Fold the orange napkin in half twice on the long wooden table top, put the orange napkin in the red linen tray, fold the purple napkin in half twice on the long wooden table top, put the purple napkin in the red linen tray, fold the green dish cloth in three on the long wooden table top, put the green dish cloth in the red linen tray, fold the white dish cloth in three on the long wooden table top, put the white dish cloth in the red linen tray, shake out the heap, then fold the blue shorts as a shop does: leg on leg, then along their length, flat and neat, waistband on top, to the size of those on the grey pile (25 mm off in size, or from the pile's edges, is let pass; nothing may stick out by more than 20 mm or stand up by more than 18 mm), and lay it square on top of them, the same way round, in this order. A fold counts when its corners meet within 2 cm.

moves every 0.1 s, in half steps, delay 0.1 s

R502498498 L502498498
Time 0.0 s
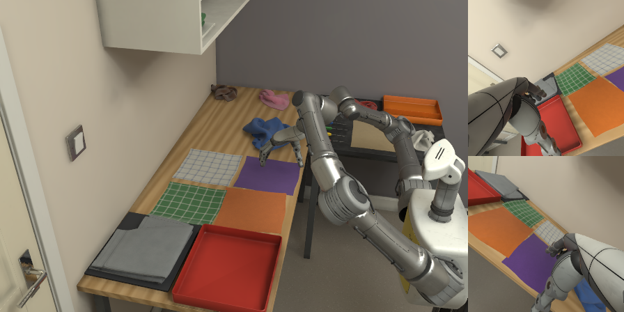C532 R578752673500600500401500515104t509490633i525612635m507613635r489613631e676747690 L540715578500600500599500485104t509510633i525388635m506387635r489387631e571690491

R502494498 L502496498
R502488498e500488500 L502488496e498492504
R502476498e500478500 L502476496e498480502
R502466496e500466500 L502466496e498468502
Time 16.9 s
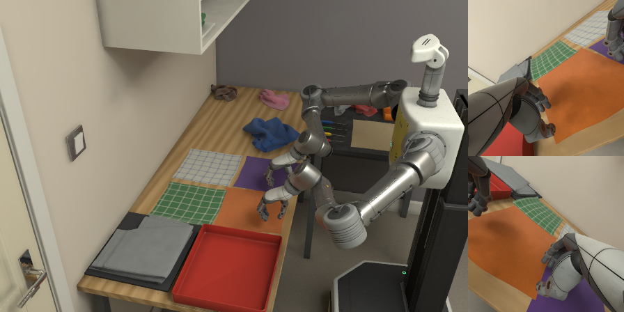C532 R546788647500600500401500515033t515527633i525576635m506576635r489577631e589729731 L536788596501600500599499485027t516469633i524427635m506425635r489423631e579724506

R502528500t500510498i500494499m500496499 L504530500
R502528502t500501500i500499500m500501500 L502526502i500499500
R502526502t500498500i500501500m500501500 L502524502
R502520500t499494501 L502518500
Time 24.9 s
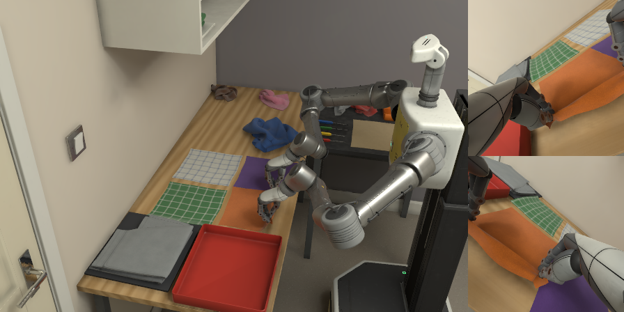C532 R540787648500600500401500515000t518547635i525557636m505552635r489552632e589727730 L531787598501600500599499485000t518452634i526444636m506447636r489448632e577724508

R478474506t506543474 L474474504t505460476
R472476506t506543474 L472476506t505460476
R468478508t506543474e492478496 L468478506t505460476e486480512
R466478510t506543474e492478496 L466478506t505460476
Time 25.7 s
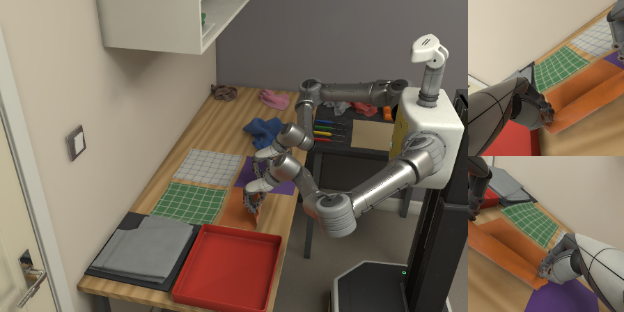C532 R527779650500600500401500515000t518547635i525557636m505552635r489552632e586720730 L518779600501600500599499485000t518452634i526444636m506447636r489448632e573717512

R490494506t506543474 L492496502t505460476
Rt506543474 Lt505460476
Rt506543474 L502498500t505460476
Rt506543474 Lt505460476
Rt506543474 L500500500t505460476
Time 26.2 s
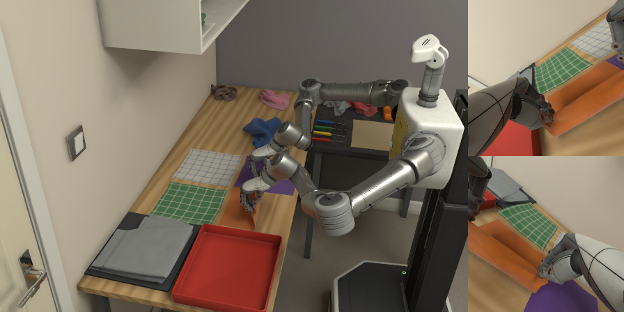C532 R525779651500600499401500515000t518547635i525557636m505552635r489552632e586719730 L516779601501600500599499485000t518452634i526444636m506447636r489448632e572717513

R496500502t506543474 L496500500t505460476
R488500504t506543474 L488500502t505460476
R480502506t506543474 L480502504t505460476
R474504508t506543474 L472506506t505460476
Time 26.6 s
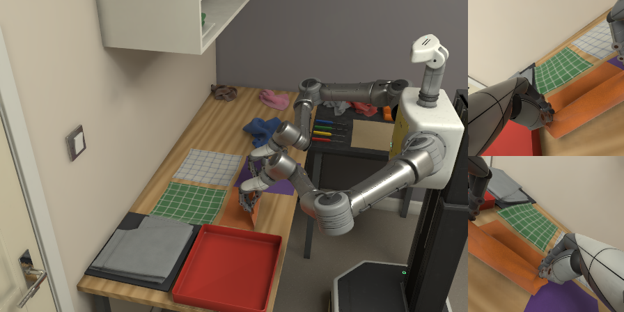C532 R523779651500600500401500515000t518547635i525557636m505552635r489552632e586720729 L514779601501600500599499485000t518452634i526444636m506447636r489448632e571717514

R468506510t506543474 L466508506t505460476
R466508510t506543474 L464510508t505460476
R466512510t506543474 L466510506t505460476
R466514510t506543474 L468512506t505460476
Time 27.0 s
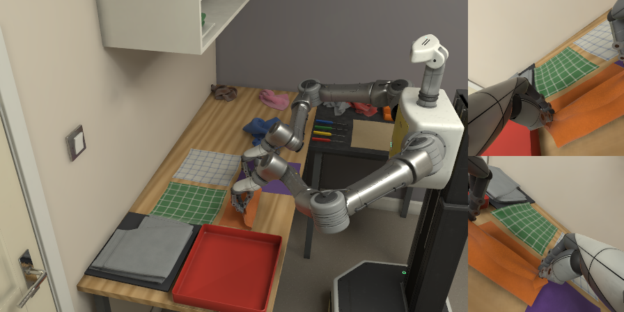C532 R515781653500600499401500515000t518547635i525557636m505552635r489552632e585720727 L506781603501600500599499485000t518452634i526444636m506447636r489448632e569719518

R468514510t506543474e494504486 L468514506t505460476
R472516510t506543474e494504486 L470516506t505460476
R474518510t506543474 L472520506t505460476
R474522510t506543474 L474522506t505460476
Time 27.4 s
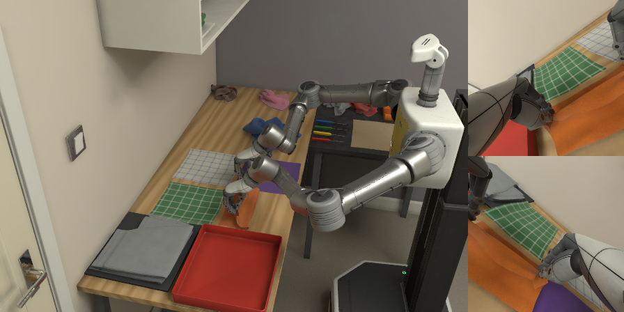C532 R509785654500600500401500515000t518547635i525557636m505552635r489552632e584721725 L499785604501600500599499485000t518452634i526444636m506447636r489448632e567721522

R476526508t506543474 L476526506t505460476
R478528508t506543474 L476528504t505461476e492514522
R482530508t506543474 L480530504t505461476
R484528508t506543474 L484528504t505461476
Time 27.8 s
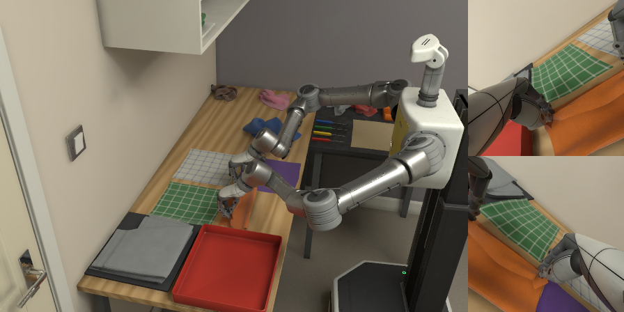C532 R503791655500600500401500515000t518547635i525557636m505552635r489552632e584725722 L494791605501600500599499485000t518452633i526443636m506447636r489448632e566724526

R488524506t506543474 L488524504t505461476
R494518504t506543474 L492518502t505461476
R498510504t506543474 L498510500t505461476
Rt506543474 Lt505461476
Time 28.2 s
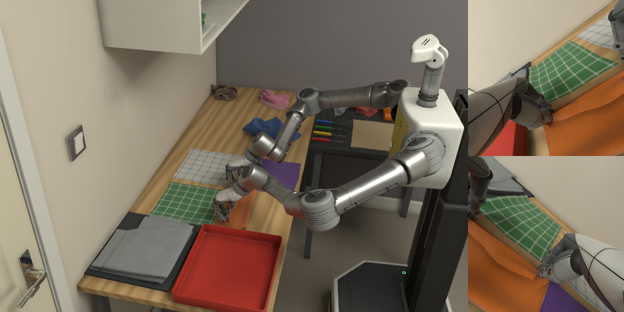C532 R501795656500600499401500515000t518547635i525557636m505552635r489552632e584727721 L491795606501600500599499485000t518452633i526443637m506446636r489448632e566726529

Rt506543474 Lt505461476
R504500502t506543474 Lt505461476
Rt506543474 Lt505461476
R506500502t506543474 L504498500t505461476
R508498502t506543474 L508498500t505461476
R512496502t506543474 L512496500t505461476
